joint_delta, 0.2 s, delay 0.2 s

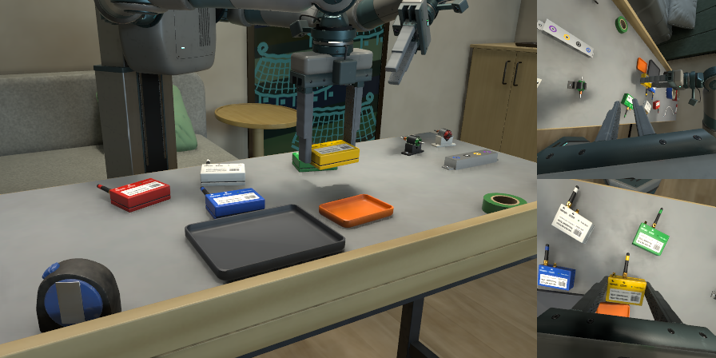R joints 95 46 -99 60 99 -88 49, 725 -461 870, -3 6 -100, 58 82 3, 79. L joints 82 -4 -53 37 98 -80 -151, 763 -178 974, -10 -75 -65, -7 -65 76, 28. Torso joints 607. Camera 992 -1202 1095, -43 84 -34, 89 46 0

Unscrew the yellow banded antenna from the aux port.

R476455560433616471715486 L500500500501500500501500
